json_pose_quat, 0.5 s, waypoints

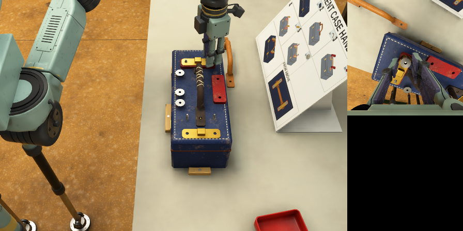R 676 215 965, 0 0 -100, 33 -95 0, 30. Base. Camera 521 -524 1639, 4 62 -78, 100 -8 -1
{"arm": {"position": [0.676, 0.215, 0.965], "rotation": [0.001, -0.986, -0.165, -0.002], "gripper": 0.030}, "base": [0.000, 0.000, 0.000]}

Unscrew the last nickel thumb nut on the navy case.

{"arm": {"position": [0.677, 0.215, 0.965], "rotation": [-0.001, -1.000, -0.029, -0.002], "gripper": 0.017}}
